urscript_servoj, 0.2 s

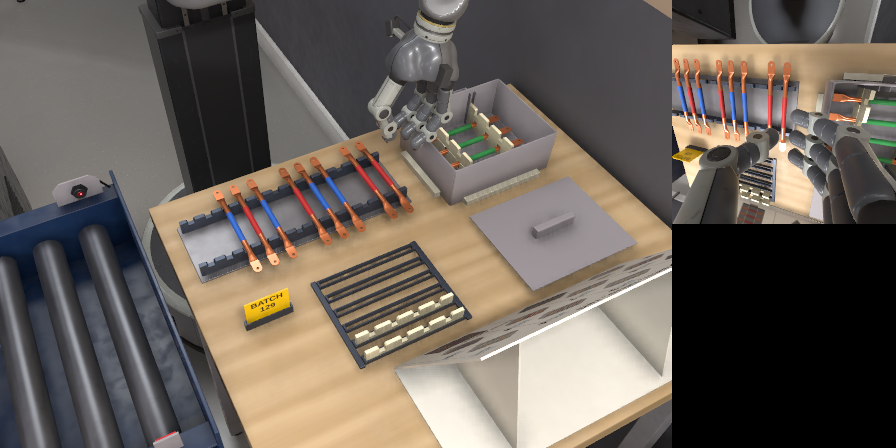R joints -2 38 29 114 -57 56 -44, 503 146 965, 0 -25 -97, 2 97 -25, 12, tips 0 -19 176, 30 17 178, 0 17 178, -30 17 178. Torso joints 862. Base. Camera 1222 -352 1714, -58 30 -75, 47 88 -1
servoj([-0.0350, 0.6631, 0.4985, 1.9817, -0.9958, 0.9734, -0.7713])
rq_move(234)
set_thumb([0.000, -0.019, 0.176])
set_index([0.030, 0.017, 0.178])
set_middle([0.000, 0.017, 0.178])
set_ring([-0.030, 0.017, 0.178])
set_torso([0.862])
set_base([0.000, 0.000, 0.0000])

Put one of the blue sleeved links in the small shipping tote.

servoj([-0.0618, 0.6815, 0.3937, 2.0240, -1.0942, 0.9826, -0.7372])
set_base([0.000, 0.000, -0.0001])
